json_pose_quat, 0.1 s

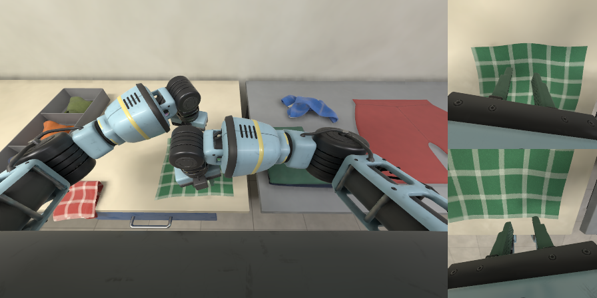R 377 61 872, 6 -7 -100, 26 -96 8, 35. L 579 117 881, 20 5 -98, -18 -98 -9, 35. Base. Head 0 54. Camera 164 0 1350, 59 0 -81, 0 -100 0
{"right": {"position": [0.377, 0.061, 0.872], "rotation": [0.038, 0.990, 0.132, 0.026], "gripper": 0.035}, "left": {"position": [0.579, 0.117, 0.881], "rotation": [0.035, -0.990, 0.096, -0.097], "gripper": 0.035}, "base": [0.000, 0.000, 0.000], "head": [0.001, 0.940]}

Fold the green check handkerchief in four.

{"right": {"position": [0.378, 0.084, 0.856], "rotation": [0.013, 0.998, 0.067, 0.009]}, "left": {"position": [0.601, 0.115, 0.860], "rotation": [0.014, -0.995, 0.029, -0.094]}}
